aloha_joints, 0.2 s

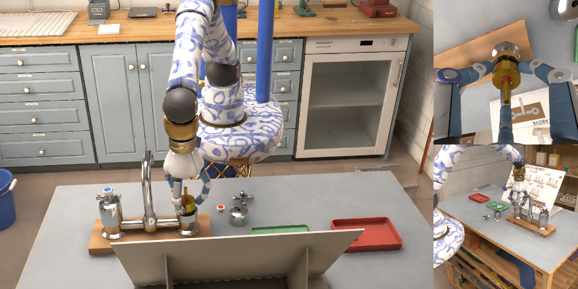R joints 21 32 8 93 -5 55 -51, 541 -126 948, 1 0 -100, 77 64 1, 43, tips 0 -29 146, 26 14 146, -26 15 147. Torso joints 531. Base. Camera 1412 -102 1616, -86 5 -51, 6 100 -1
[0.363, 0.567, 0.145, 1.624, -0.091, 0.951, -0.882, 0.30, 0.000, -0.029, 0.146, 0.026, 0.014, 0.146, -0.026, 0.015, 0.147, 0.531, 0.000, 0.000, 0.000]

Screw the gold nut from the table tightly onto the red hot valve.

[0.370, 0.566, 0.154, 1.628, -0.095, 0.945, -0.919, 0.25, 0.000, -0.026, 0.145, 0.022, 0.012, 0.144, -0.021, 0.012, 0.145, 0.531, 0.000, 0.000, 0.000]
